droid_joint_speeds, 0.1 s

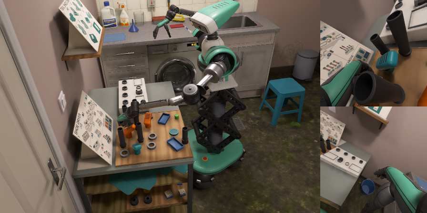R joints 84 114 -45 131 -69 73 -153, 340 -346 360, 1 20 -98, 100 0 1, 96, tips 15 -12 123, 21 106 124, 4 106 125, -13 107 122, -28 104 102. L joints 73 44 -72 52 100 -52 -43, 651 318 39, -1 1 -100, -77 63 1, 37, tips 15 -11 124, 15 -83 126, 6 -43 74, -9 -40 66, -22 -39 60. Torso joints 257. Base. Camera 503 1637 1118, -4 -81 -58, -99 9 -6

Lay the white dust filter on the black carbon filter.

[0.00, 0.00, 0.00, 0.01, 0.00, 0.00, 0.00, 0.00, 0.000, 0.000, 0.000, 0.000, 0.000, 0.000, 0.000, 0.000, 0.000, 0.000, 0.000, 0.000, 0.000, 0.000, 0.000, 0.00, -0.04, -0.13, -0.12, 0.16, 0.10, -0.13, 0.68, 0.000, 0.000, 0.000, 0.000, 0.000, 0.000, 0.000, 0.000, 0.000, 0.000, 0.000, 0.000, 0.000, 0.000, 0.000, 0.000, 0.000, 0.000, 0.00]
